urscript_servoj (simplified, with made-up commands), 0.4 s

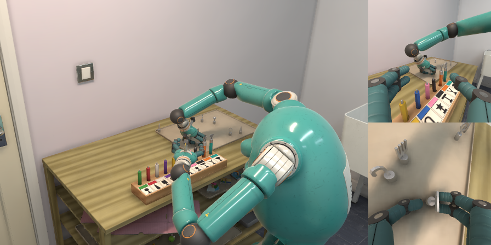R joints 88 57 -87 83 84 -103 -129, 462 -347 12, -32 -48 -82, -95 16 28, 23, tips 0 -20 129, 12 21 131, -12 19 130. L joints 47 53 -43 123 -71 18 -142, 407 -33 185, 18 -98 -5, -98 -18 -7, 80, tips 0 49 146, 12 -48 147, -12 -48 147. Torso joints 453. Base. Camera -15 1279 977, 29 -85 -45, -94 -34 3
right: servoj([1.5367, 0.9898, -1.5193, 1.4550, 1.4589, -1.7985, -2.2429])
right: rq_move(209)
right: set_thumb([0.000, -0.020, 0.129])
right: set_index([0.012, 0.021, 0.131])
right: set_middle([-0.012, 0.019, 0.130])
left: servoj([0.8122, 0.9235, -0.7463, 2.1454, -1.2443, 0.3209, -2.4770])
left: rq_move(94)
left: set_thumb([0.000, 0.049, 0.146])
left: set_index([0.012, -0.048, 0.147])
left: set_middle([-0.012, -0.048, 0.147])
set_torso([0.453])
set_base([0.000, 0.000, 0.0000])

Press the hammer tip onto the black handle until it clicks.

right: servoj([1.5357, 0.9952, -1.5184, 1.4669, 1.4612, -1.8009, -2.2370])
right: rq_move(188)
right: set_thumb([0.000, -0.027, 0.129])
right: set_index([0.012, 0.023, 0.131])
right: set_middle([-0.012, 0.023, 0.130])
left: servoj([0.8132, 0.9234, -0.7464, 2.1453, -1.2447, 0.3207, -2.4760])
left: rq_move(93)
set_base([0.000, 0.000, 0.0002])
